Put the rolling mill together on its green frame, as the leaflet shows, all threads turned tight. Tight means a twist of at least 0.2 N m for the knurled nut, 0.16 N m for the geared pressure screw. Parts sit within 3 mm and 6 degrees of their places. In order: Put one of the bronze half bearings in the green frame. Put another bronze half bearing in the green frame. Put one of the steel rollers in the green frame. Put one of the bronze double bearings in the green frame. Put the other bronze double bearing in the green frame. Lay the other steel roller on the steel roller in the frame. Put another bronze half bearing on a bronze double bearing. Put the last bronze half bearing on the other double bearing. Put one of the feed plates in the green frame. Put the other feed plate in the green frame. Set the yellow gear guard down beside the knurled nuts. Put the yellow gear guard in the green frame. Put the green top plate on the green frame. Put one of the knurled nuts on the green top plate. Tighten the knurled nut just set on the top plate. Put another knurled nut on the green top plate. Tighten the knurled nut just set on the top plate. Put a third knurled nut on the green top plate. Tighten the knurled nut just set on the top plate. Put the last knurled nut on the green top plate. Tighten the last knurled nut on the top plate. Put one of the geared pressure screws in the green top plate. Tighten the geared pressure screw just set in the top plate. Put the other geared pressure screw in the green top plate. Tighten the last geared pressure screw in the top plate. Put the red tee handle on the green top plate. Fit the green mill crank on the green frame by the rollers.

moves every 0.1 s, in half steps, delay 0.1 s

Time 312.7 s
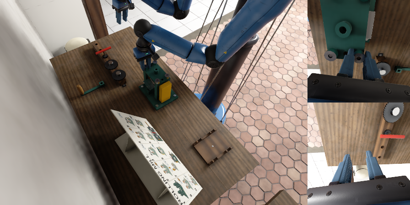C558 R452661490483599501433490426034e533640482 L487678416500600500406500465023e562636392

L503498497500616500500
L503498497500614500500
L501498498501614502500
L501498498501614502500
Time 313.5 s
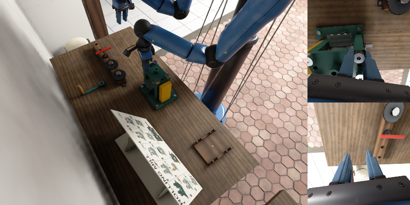C558 R452661489483599502433490426034e533640482 L487678416500600500474500597023e562636392

hold
hold
L500500500
L500500500500492500500
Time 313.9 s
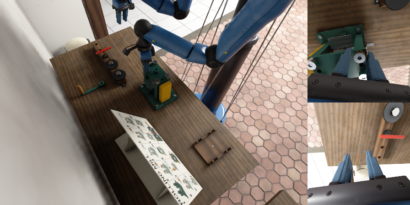C558 R452661489483599502433490426034e533640482 L487678415500600500479500598035e562636392

L500500500500452500500
L500500500500408500500
L500500500500388500500
L500498500500386500500
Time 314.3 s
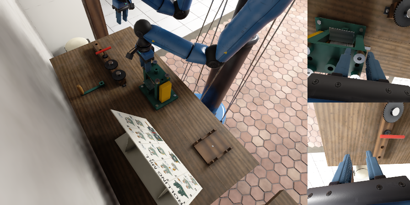C558 R452661489483599502433490426034e533640482 L487678416500600500437500578035e562636392

L502498499500386500500
L502500499500386500500
L500500500500386500500
L500500500500386500500
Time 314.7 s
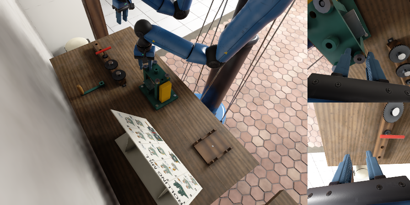C558 R452661489483599502433490426034e533640482 L487678415500600500400500502035e562636392

L501500502500386500500
L502500501500386500500
L502498499500386500500
L500498500500386500500
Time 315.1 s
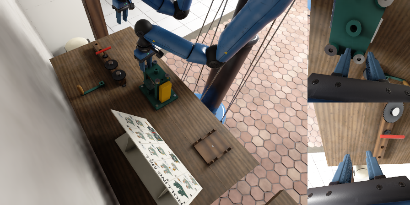C558 R452661489483599502433490426034e533640482 L488678416500600500434500425035e562636392

L500500500500386500500
L501500502502384499500
L501500502502384499500
L500500500500386500500
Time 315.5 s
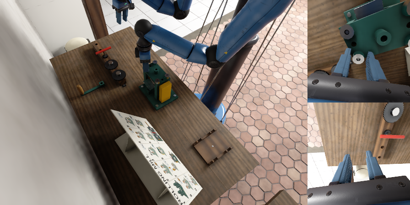C558 R452661489483599502433490426034e533640482 L487678416500600500516500401035e562636392

L500500500500386500500
L500498500500386500500
L500498500500386500500
L500500500500386500500
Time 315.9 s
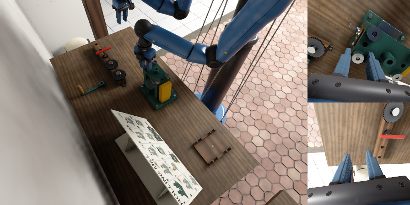C558 R452661489483599502433490426034e533640482 L487678416500600500586500449035e562636392

L500500500500386500500
L500500500500386500500
L500500500500386500500
L500498500500394500465
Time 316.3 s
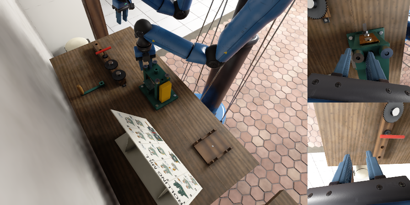C558 R452661489483599502433490426034e533640482 L487678416500600500595500532035e562636392

L500498500500434500500
L500500500501476502500
L500500500
hold
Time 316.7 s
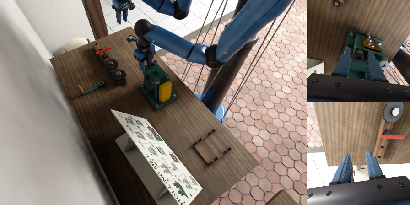C558 R452661489483599502433490426034e533640482 L487678416500600500574500567030e562636392

hold
L501500502500508500500
L501500502499550498500
L501500502500592500500
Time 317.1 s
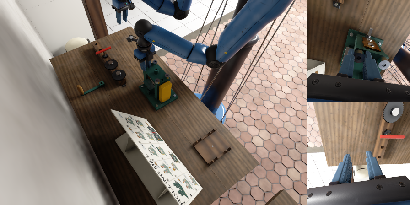C558 R452661489483599502433490426034e533640482 L487678416499600500579501562023e562636392

L502500501500612500500
L502500501500614500500
L502500501500616500500
L502500501500616500500
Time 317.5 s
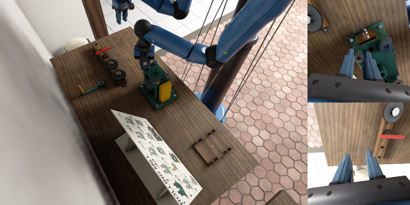C558 R452661489483599502433490426034e533640482 L487678416500600500599500484023e562636392

L504500501500616500500
L504500501500614500500
L504500501500616500500
L506500500500616500500
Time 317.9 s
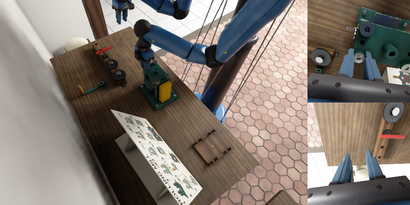C558 R452661489483599502433490426034e533640482 L487678416500600500551500414023e562636392

L506500500500616500500
L506500498500616500500
L506500498498616501500
L506500498498614501500
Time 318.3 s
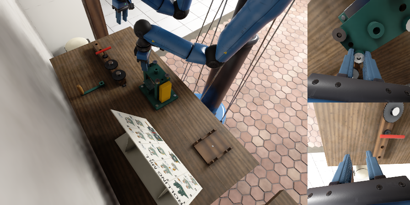C558 R452661489483599502433490426034e533640482 L487678416500600500466500406023e562636392

L505500496498614501500
L505500496498616499500
L505500496498616501500
L503500497498614501500
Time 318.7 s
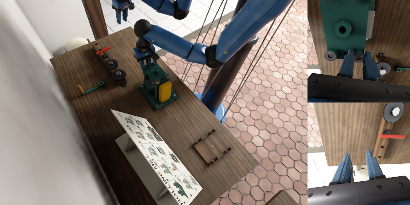C558 R452661490483599501433490426034e533640482 L487678416500600500406500466023e562636392

L503500497498614501500
L503500495498614501500
L501500496498602501500
L501500496498588501500
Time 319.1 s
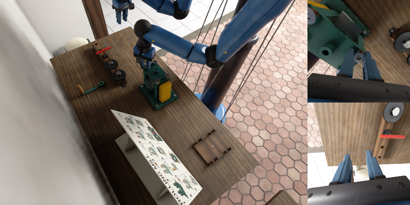C558 R452661489483599501433490426034e533640482 L487678416500600500412500548023e562636392

L501500498500574500500
L502500499500560500500
L501500498500534500500
L504500499500512500500
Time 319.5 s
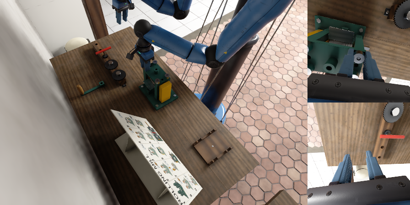C558 R452661489483599502433490426034e533640482 L487678416500600500445500584024e562636392

hold
hold
L504500499500528500500
L502500499500554500500
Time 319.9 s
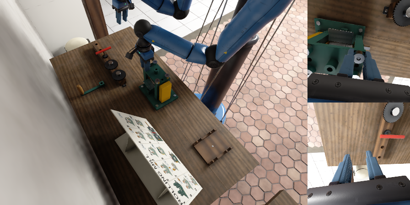C558 R452661489483599502433490426034e533640482 L487678416500600500449500586023e562636392

L502500499500540500500
L501500498500516500500
hold
hold
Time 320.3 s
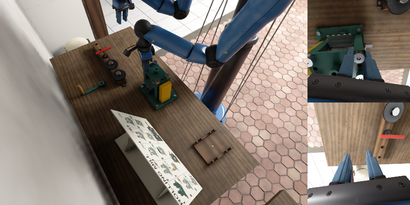C558 R452661489483599501433490426034e533640482 L487678416500600500470500595024e562636392

L501500498500502500510
L501500498500502500509
hold
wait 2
L500498500
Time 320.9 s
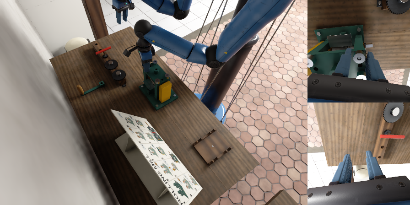C558 R452661489483599502433490426034e533640482 L487678416500600500471500596034e562636392

R499500498500496500516 L501494502
R496508480504474499500 L501468502
R495518460509448495500 L500442494500494500500
R494526443511426495500 L508448462502468506500
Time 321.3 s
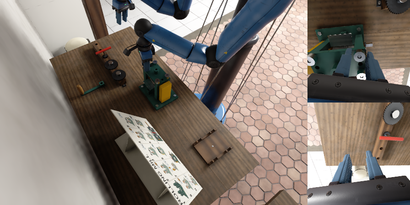C558 R452662488483599501439491421040e533640482 L487676416500600500471500596033e562636392

R493530433511412495500 L518468426505438509500
R494530429513408494500 L526488403505420509500
R492528429511408495500 L528498394504412505500
R493530431509408493500 L529502392504410501500
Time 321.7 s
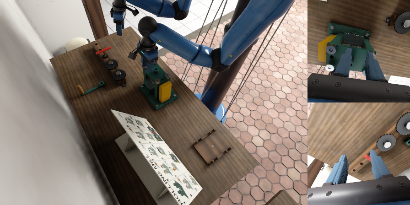C558 R451668474487599501497501400050e532639480 L490667402494600501436495577033e568638387

R491532434509408493500 L528502394504410501500
R489532432509406493500 L528504394502410499500
R491530432507406494500 L528504394504410499500
R493530431505406494500 L529504392504410499500
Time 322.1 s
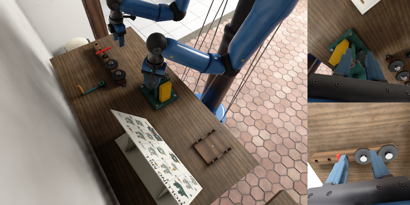C558 R449675459492600501564506423050e528639477 L497668379492600500402492518033e576639383

R492530429503406495500 L531504391502410499500
R492530429503406495500 L530504394502412499500
R493530431503408495500 L527506405503420497500
R491530434501410496500 L520520434504444493500
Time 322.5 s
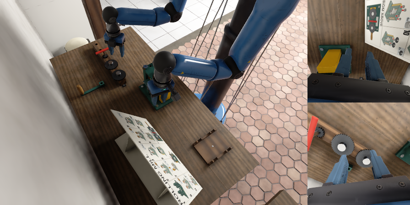C558 R447682443496600501599504485050e522637473 L503669355492600498412493453033e578639380

R491528438501414496500 L511534466505470488500
R494522450501430496500 L505524488502488491500
R496516466499450498500 L501508498499496496500
R499508484498474501500
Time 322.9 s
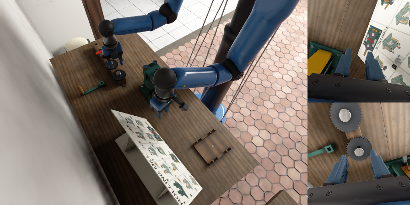C558 R445688430500600501589500546050e516635467 L506674346499600500429500430033e576639378

L502498501
R500498500
R500498500
hold
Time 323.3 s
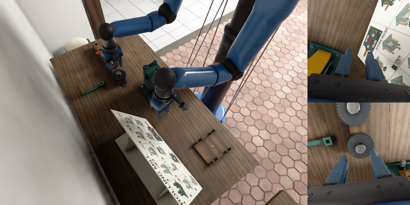C558 R445689427500600500583500556050e515634466 L507674346499600500429499429033e576639378

hold
R498500501 L498500499
R498500501 L498500499
hold
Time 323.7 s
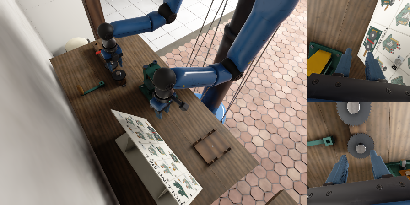C558 R445690427500600500583500556050e515634466 L506674346499600500429499429033e576639378

L500500500
hold
hold
R507530502
R511560503499500498500
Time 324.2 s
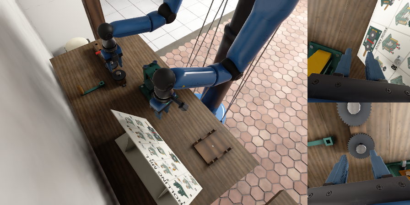C558 R445690427499600500583501556050e515634466 L506674346499600500429499429033e576639378

R509564504
R503550503500498500460
R502530501500498500460
R502512499500500500460
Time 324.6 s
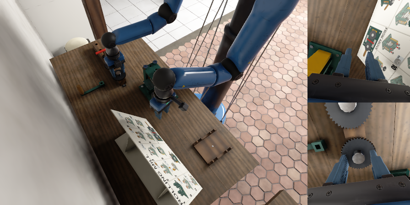C558 R446703428501600500583499556050e516635466 L506674346499600500429499429033e576639378

R500502500
R500500500500500500465
hold
hold
hold
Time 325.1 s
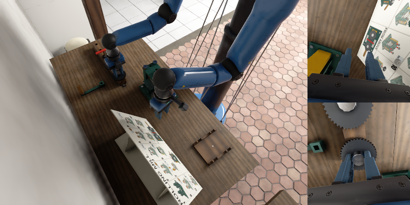C558 R446704428501600500583499556027e515634466 L506674346499600500429499429033e576639378

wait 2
R500478500 L522500481500490500500
R500456500 L544500458500480500500
R500444500 L563498442500474500500
R503442497 L575498435500468500500
